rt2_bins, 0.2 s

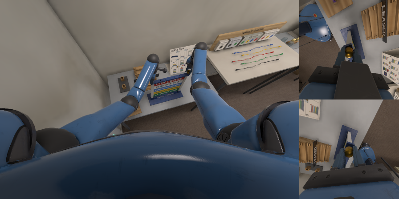R 670 -355 367, 0 0 -100, -71 -70 0, 26. L 587 -38 353, 0 0 -100, 96 -27 0, 26. Base. Camera 92 -2 1039, 43 -1 -90, -3 -100 0

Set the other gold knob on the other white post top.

0 128 128 124 128 128 128 255 128 128 128 128 128 128 255 128 128 128
